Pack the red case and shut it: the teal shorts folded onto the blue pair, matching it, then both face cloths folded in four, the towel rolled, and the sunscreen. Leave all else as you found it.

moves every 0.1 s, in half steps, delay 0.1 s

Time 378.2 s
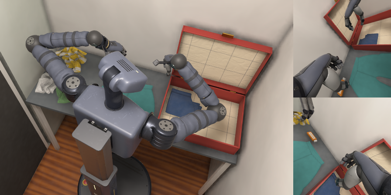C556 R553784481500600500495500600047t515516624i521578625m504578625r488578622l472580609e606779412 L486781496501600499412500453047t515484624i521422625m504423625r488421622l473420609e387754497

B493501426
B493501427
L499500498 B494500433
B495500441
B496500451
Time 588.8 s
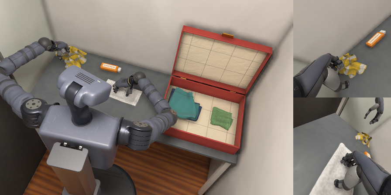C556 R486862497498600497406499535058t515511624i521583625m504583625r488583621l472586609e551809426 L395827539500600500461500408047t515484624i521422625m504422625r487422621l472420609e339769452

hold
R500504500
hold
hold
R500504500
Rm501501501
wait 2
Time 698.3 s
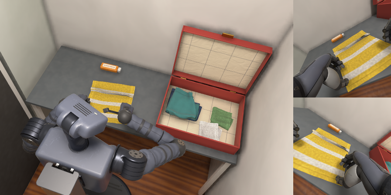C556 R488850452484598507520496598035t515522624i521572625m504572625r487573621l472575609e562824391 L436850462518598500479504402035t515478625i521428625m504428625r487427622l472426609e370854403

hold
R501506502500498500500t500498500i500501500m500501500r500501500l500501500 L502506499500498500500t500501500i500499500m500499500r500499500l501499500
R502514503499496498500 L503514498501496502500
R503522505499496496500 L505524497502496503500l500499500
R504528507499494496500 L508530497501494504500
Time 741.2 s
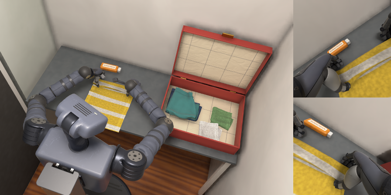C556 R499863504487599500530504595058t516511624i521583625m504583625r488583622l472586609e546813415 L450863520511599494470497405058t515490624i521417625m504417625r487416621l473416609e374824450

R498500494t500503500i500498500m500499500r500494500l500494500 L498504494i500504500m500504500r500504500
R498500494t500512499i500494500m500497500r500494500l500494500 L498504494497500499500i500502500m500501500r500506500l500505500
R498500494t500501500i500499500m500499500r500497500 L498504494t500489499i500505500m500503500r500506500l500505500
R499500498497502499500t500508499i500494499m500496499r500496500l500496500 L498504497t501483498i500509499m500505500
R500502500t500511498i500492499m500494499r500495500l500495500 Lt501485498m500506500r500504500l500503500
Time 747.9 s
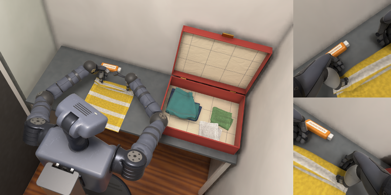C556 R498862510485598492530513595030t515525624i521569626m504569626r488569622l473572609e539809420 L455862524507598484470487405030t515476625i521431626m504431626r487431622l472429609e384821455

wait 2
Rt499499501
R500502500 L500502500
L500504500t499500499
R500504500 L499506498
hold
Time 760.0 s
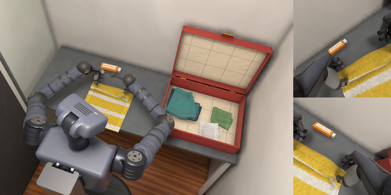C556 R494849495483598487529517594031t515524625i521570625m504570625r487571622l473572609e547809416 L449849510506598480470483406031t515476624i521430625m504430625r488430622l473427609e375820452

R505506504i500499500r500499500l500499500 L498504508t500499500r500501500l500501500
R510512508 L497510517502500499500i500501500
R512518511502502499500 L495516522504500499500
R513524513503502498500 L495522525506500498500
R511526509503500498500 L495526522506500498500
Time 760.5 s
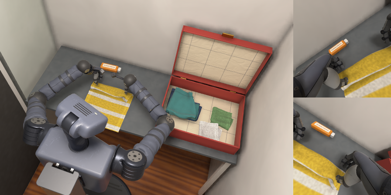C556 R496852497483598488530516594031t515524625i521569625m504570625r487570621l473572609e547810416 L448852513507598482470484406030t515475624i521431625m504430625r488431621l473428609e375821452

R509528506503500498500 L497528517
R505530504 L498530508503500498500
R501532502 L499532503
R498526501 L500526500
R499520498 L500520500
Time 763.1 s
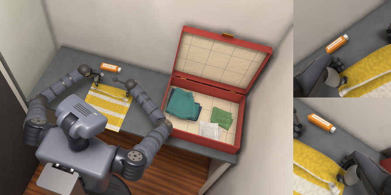C556 R497863498483598488530517594021t515528624i521564625m504565625r487565622l473566609e545814415 L448862516507598482470485406021t514471625i521435625m504435625r488436622l473433609e376824451

R500506500494500502500t502518494i500492497m500495498r500495500l500495500 L499510498495500503500t502489497i500505499m500502499r500504500l500504500
R499506498t503527490i499487495m500493497r500495500l500496500 L498510497495500503500t502480493i500509497m500504498r500503500l500504500
R499504498497500502500t502521492i499490497m500494498 L499510496494500502500t503475491i500513496m500507498r500502500
Rt501513495m500496499
R500504500497500499500t501510496i500493498l500499500 L500508500t502485495i499508498m500505499
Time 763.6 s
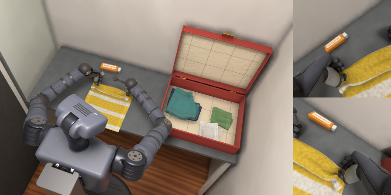C556 R497863497481597484530521593004t516541621i520559624m504560624r487558622l472560609e545814415 L447863515505597477470479407007t516461622i521440624m504437624r488440622l472439609e377824451

Rt500507498i500494499m500497500r500499500l500498500 Lt501488496i499507498m500504499r500501500
Rt500505499i500495499m500498500r500498500 Lt501489496i500506498
Rt500502500i500496499l500498500 Lt501492498i500505499r500502500l500501500
Rt500508497i500493498m500497499 Lt501487495i500508498m501505499
Rt502518492i500488496m501494498r500499500l500499500 Lt502477489i499513495m501508497
Rt502524489i500485494m501492497 Lt503475488i499514494r500501500l500501500
Ri499485494l500499500 Li499514494m500508497
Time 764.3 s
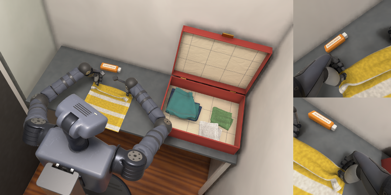C556 R497863497482597483530522593003t517540622i521558625m504559624r487556622l472558609e544814415 L447863515505597477470479407004t516459622i521441624m504440624r488442622l472440609e377824451

Rt502524488m500492497r500499500
Rt502524488i499484494r500498500l500498500 Li500515495r500501500l500501500
Lt502477489
Ri499483494m500492497 Lr500501500l500501500
Rt502525488i498483493m500491497 Li499516494m500505499r500501500l500501500
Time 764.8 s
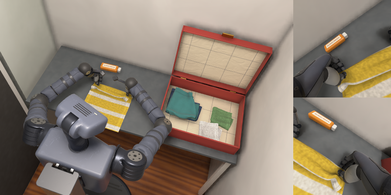C556 R497863497482597483530522593002t517541622i521558625m504558624r487554622l472555609e544814415 L447863515505597477470479407001t518457622i521440625m504442623r488444622l472442609e377824451

Rr500499500l500499500 Lt501477488m500506498r500502500l500501500
Ri500482493 Lt501476488l500501500
Rt503526487m501491496r500498500l500499500 Li499517493l500501500
hold
Rl501499500 Lm501506498
hold
R501500502 L501504502
R502492506503502501500 L502498503503502501500
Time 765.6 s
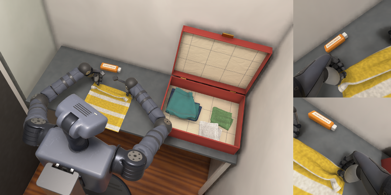C556 R497863497482597483530522593002t517541623i523558625m504558625r487552622l473554609e544814415 L447863515505597477470479407000t518457622i521440625m504443624r488445622l472443609e377823451

R503482512506504498500 L503490508504504499500l500501500
R507472517508506497500 L504478514506504498500
R507470522509504499500 L506472520508504497500i499518493r500501500
R507472524511502498500 L508474523509502496500
R510476529509500496500 L509478528509500496500
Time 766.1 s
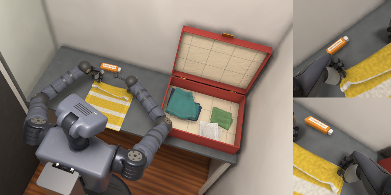C556 R499857501483598489533516593002t517541623i523558625m504557625r487552622l473553609e544811416 L449858519506598482467484407000t518456622i522440625m504443624r488446622l472444609e378822453

R510480534509498496500 L509480532509498496500
R511484536509498496500 L510484534509498496500t501477488
R511486536509500496500 L510486534509500496500
R514490539511500498500 L513488537509500496500
R514492543509498499500 L513494542508498497500
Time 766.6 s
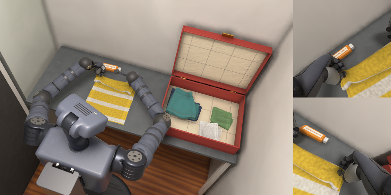C556 R502852511486599498533507594002t517541623i523558626m504557625r487552622l473553609e542808419 L451853528509599490467494406000t518456622i523440625m504443624r488446622l472444609e382820455

R512494540508498497500 L512494540506498498500
R509494532508500497500 L511492531508498497500
R504490514511500495500 L503490512512500497500
R498484489519500492500e528504484 L497486488520500494500
R492488469523500492500e542514472 L490488471523500492500
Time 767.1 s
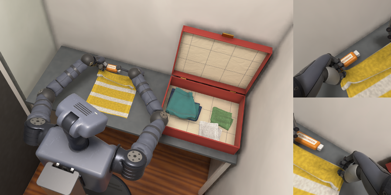C556 R504851519489599505532499595002t518541623i523558626m504558625r487552622l473553609e539807421 L454851536512599497468501405000t518455621i523440625m504443624r488446622l472444609e385819457

R488494460524500493500m501490496 L486494461523500492500i497518493m500507497
R487500463522500493500i497481492 L489498464522500493500
R490502471516500495500 L491502472517500493500
R493502483511500498500t501526487 L494502480509500496500
hold
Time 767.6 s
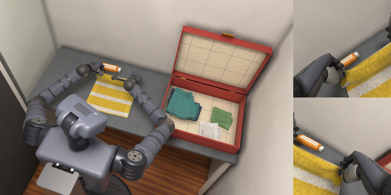C556 R501849511496597526531477592001t517542622i522559626m505557625r487552622l473553609e549813413 L451850528519596518469524408000t516455621i521440625m503443624r488446622l472444609e372826447

R499500498500500500500
R500500500
hold
hold
R498500494503500498500 L497500492504500499500
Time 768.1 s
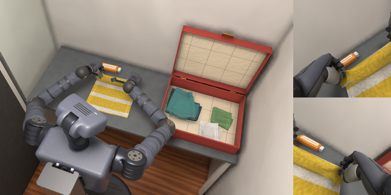C556 R501849510496596527531476592001t517542622i522559626m505557625r487552622l473553609e549813413 L451850527519596519469524408000t516455621i521440625m503443624r488446622l472444609e372826447

R496502486508500497500 L496500486509500496500e480504487
R493502478514498496500 L490500478513498494500
R492502474517498493500l500499500 L490500471516498495500
R491504472519498492500 L492502469520498494500
R491508472519498492500 L490504471520498494500m501507497
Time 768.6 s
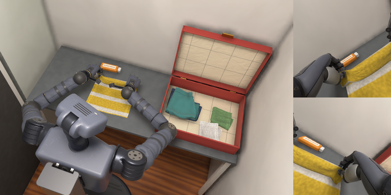C556 R500849505500592539528463588001t518542622i522559626m505557626r487552622l473553609e551818408 L449850521523592532472538412000t516455621i521440625m503443624r488446622l472444609e365830440

R492510474518498495500e512518478 L489508472517498493500
R491514475518498495500 L491512472517500493500
R492516477518498495500r500499500 L491516472518500495500
R493518476518498495500 L491518472518498495500
R493518476517498493500 L494520473520498494500i499519493
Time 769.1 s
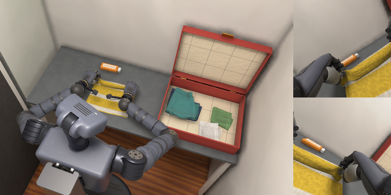C556 R498853499504584554525446581001t518543622i522559626m505558626r487551622l473553609e553824402 L447853514527584547475554419000t516455621i521439626m504443625r488446622l472444609e360838428

R493520478519498492500 L493520476520498494500
R493522478520500494500 L492520477517498493500l500501500
R494522480518500495500 L493520478517500493500t503477489r500501500
R496518483514498496500 L495518482514500496500
R497514488511498498500 L497514488511498498500i500520492
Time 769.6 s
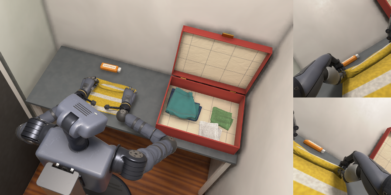C556 R496858494507573567520433571000t518543622i522560626m505558626r487551622l473553609e552831395 L445857509531573560479567429000t516454621i520439626m504442625r488447622l472445609e361846414

L498508494t503477488i500521492m501509496
R499502498 L499504498503500501500r500501500l500501500
hold
hold
hold
R500498500t500515493i498486495m500495497r500504500l499504501 L499498498t501487493i498515494m500504497r500496500l500496500
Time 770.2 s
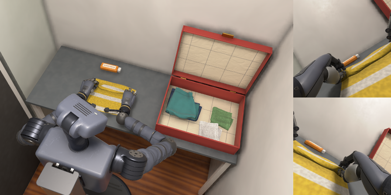C556 R496859493507572569520431570000t518543622i522560626m505558626r487551622l473552609e552832394 L445858508531571563480570431000t517454622i522439626m504442625r488448622l472446609e362848411

R499496498502500499500t498497500i499499498m499504499r500511500l499509501 L499498496t499506500i499502498m500496499r500492500l500492500
R499496496t497484502i499507499m499510499r500514500l499516500e502496503 L499498496t498519502i499494499m500490500r500488500l499486500
R499496496t498481502i500509499m499509499r501509500l500511500 L499496496t498521503i500492500m500489501r500492499l500489500
R499496496t498483502m500507500r501509500l501507500 L498496497499500498500t499517502i500492500m500493501r500491500l501492500
Rt500493500m500502500l501504500 L499496498t500507501i500497500r500494500l501496500
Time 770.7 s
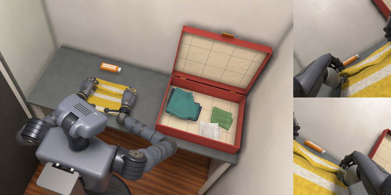C556 R496857492508571570520430569028t515526624i521568625m504568625r488565622l472568610e553831395 L445858507531571563480569431027t515474624i521432625m504432625r488436621l472432609e361848411

R499498498t500499500i500501500r500504500 L499498498t500501500e493494504
hold
Ri500499500 Lt500499500
hold
hold
R497494492498502501500t500499500i500502500m500501500r500502500l500502500 L500494493498500501500t500501500i500499500m500499500r500498500l500498500
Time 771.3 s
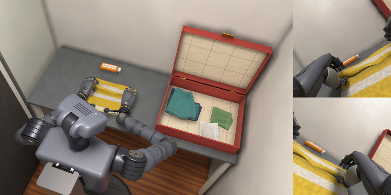C556 R496857492508571570520430569029t515525624i521568625m504569625r488569622l473570610e553831395 L445857507531571563480569431028t515475624i521431625m504431625r488432621l472430609e360847411

R496488486497502502500i500502500 L497488485497500502500
R496484486494500502500r500501500 L496480486493500504500
R498480489488500503500 L496478491489500505500t500501500
R502476499480500506500 L500474500482500505500
R503474508474500508500 L503474505474500508500
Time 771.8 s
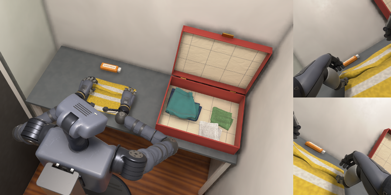C556 R495853489506578562522438575031t515524624i521570625m504569625r488571622l472572610e554829396 L444852504529578556478562425030t515476624i521431625m504430625r488430621l472428609e356842417

R503474512472500509500e507464529 L502474511472498509500
R504476514471500507500 L504476514472498509500
R505480516471498507500 L505482516471500507500
R507488517472498509500 L505490516469500508500
R506494520472500509500 L504494517471500510500
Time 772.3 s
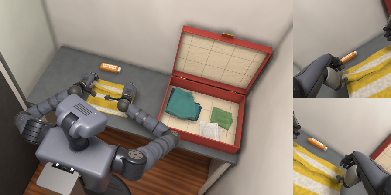C556 R496848492499592540525462589031t515524624i521570625m504569625r488571622l472572610e555820403 L445848507522592533475538411031t515476624i521431625m504430625r488430621l472428609e359834432

R506498520471500507500 L505496518472500509500
R506498520471500507500 L507498522471500507500
R507498522472500509500 L508500523471500507500
R509500525472500509500 L509500525472500509500
R510502527471500507500 L508500526472500509500
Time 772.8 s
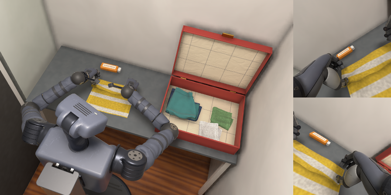C556 R497848497491599514527489596031t515524624i521570625m504569625r488571622l472572610e552814410 L446848512514599506473510404031t515476624i521431625m504430625r488430621l472428609e368828444

R509502528471500507500e477470534 L509502528472500509500
R507502529474500508500 L510502529474500508500
R507502524478500507500 L508502526479500504500
R507502517484500505500 L505502518485500503500
L503502508492500503500
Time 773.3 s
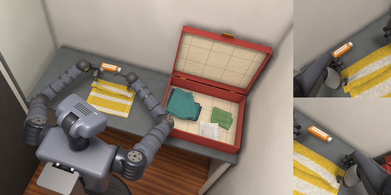C556 R499849503485598491527513595031t515524624i521570625m504569625r488571622l472572610e545808417 L448848518509598484473487405031t515476624i521431625m504430625r488430621l472428609e378823452

hold
hold
R500500500499500498500
hold
hold
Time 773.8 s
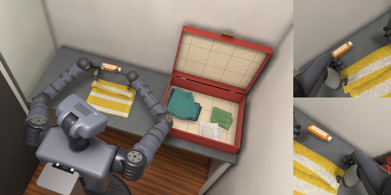C556 R499848503485598490527514595031t515524624i521570625m504569625r488571622l472572610e545808418 L448849518508598483473486405031t515476624i521431625m504430625r488430621l472428609e379823453

R496500486503500501500t500497500i500503500m500504500r500503500l500503500 L497498485502498499500t500503500i500496500m500496500r500497500l500497500
R493500471507500500500 L492498467504498499500e471506485
R491500453509498499500 L488500448508498497500
R488500441509498499500 L484500436509496496500
R486502435508498497500 L484502432508496497500
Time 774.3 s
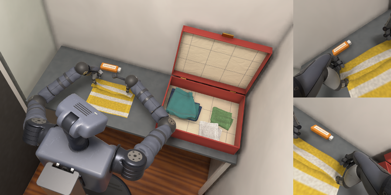C556 R497848494486599496526508596037t515521624i521573625m504573625r488573622l472575610e551811412 L446848508510599489475492404037t515479624i521427625m504427625r488427621l472425609e371826447

R486504435506498498500 L484502432506500498500
R486508435504500499500e526512471 L485506433506500498500
R485512433503500498500 L485510433504500499500
R484512432503500498500 L485514433504500499500
R483514434504500499500 L484514436
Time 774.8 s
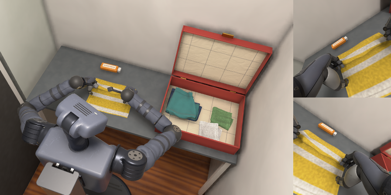C556 R493851476488599501526502597037t515521624i521573625m504573625r488573622l472575610e557816404 L442851490511599495475498403037t515479624i521427625m504427625r488427621l472425609e360829438

R486512447 L486512447502500499500
R492510462502500499500 L490510463502502499500
R497506481 L495506482
R498502494 L499502496500500500500
hold
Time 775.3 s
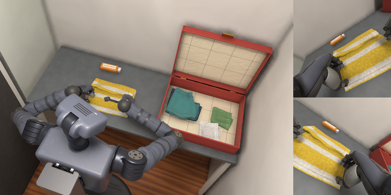C556 R491853467488599503526500597037t515521624i521573625m504573625r488573622l472575610e559819400 L440853481512599497475500403037t515479624i521427625m504427625r488427621l472425609e355830433

hold
R500512500 L501512497502500499500
R502524499503498501500 L501524497
R502528496504498499500 L501528497503500501500
R502526496e503506491 L501526497503500501500
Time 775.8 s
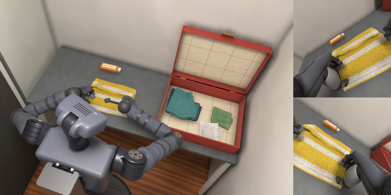C556 R491857467488599505525498597037t515521624i521573625m504573625r488573622l472575610e559821398 L440857481512599498475501403037t515479624i521427625m504426625r488427621l472425609e354831430

R501526497503500498500e503506493 L501526497504502499500
R502526499 L499526498
R500516500 L500516500502500499500
hold
hold
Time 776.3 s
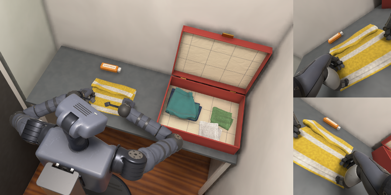C556 R491862467489599506525497597037t515521624i521573625m504573625r488573622l472575610e559822397 L440862480513599500474504403037t515479624i521427625m504426625r488427621l472425609e353833428

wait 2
R500500500
R500502500 L500504500
L500506500
R500504500 L502508499
L502508499
L502508499
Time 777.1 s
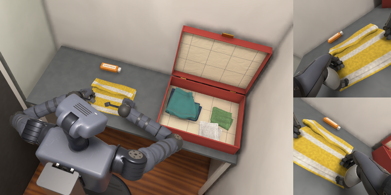C556 R491862467489599506525497597037t515521624i521573625m504573625r488573622l472575610e559823397 L440863480513599501474504403037t515479624i521427625m504427625r488427621l472425609e353833427

R500502500 L502508499
R500504500
R500504500 Lm501500500
R500504500
Lt501501501
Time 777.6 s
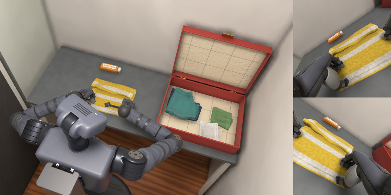C556 R491863467489599506525497597037t515521624i521573625m504574625r488573622l472575610e559823397 L440863480513599501474504403037t514479624i521427625m504427625r488427621l472425609e354833427

hold
Rm500499500
Rt500499500 Lm500500501
hold
Rt500498501 Lt502501500m499500501
R499502503t500503500i500496500m500495500r500495500l500496500 Lt501495500i500505500m499505500r500505500l500504500
R499504503t500504500
Rt500505500i500496500r500495500l500496500 Lt500495500i500505500m500506500l500504500
Rt500504500i500496500m500495500r500495500l500495500 Lt500494500i500505500m500505500r500505500l500505500
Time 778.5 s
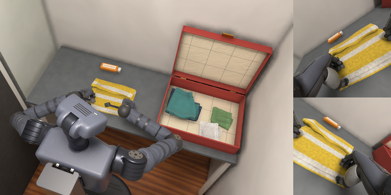C556 R491863467489599506525497597032t515523624i521570625m504569625r488569622l472572610e559823397 L440863480513599501474504403031t515477625i521431625m504431625r488431621l472428609e354833428

Rt500504500i500496500r500495500l500495500 L500508500i500505500m500505500l500505500
R500504500t500504500i500496500m500495500r500495500l500495500 Lt500494500i500505500m500505500r500504500l500505500
Rt500504500i500496500m500495500r500495500l500494500 Lt500494500i500505500m500505500r500505500l500506500
Rt500504500i500496500m500495500r500495500l500494500 Lt500494500i500505500m500505500l500506500
Rt500505500i500495500m500495500r500495500l500494500 Lt500494500i500505500m500505500r500505500l500506500
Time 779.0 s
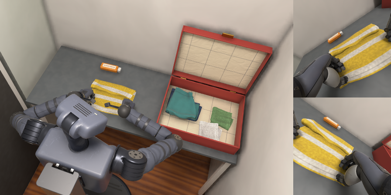C556 R491863467489599506525497597021t515528624i521564625m504563625r488562622l472563610e559823397 L440863480513599501474504403017t515470625i521438625m504437625r488437621l472437610e354833428

R499506503t500505500i500495500m500495500r500495500l500494500 Lt500494500i500505500m500506500r500505500l500506500
Rt499505500i500495500m500495500r500494500l500494500 Lt499493500i500506500m500506500r500505500l501506500
R500504500t499505500i500495500m500495500r500494500l501494500 Lt499494500i500506500m500506500r500505500l501506500
Rt499505500i500495500m500495500r500494500l501494500 Lt499493499i500506499m500506499r500505500l500506500
Rt500505500i500495500m500495500r500494500l500494499 Lt499498499i500508499m500507499r500505500l500506499
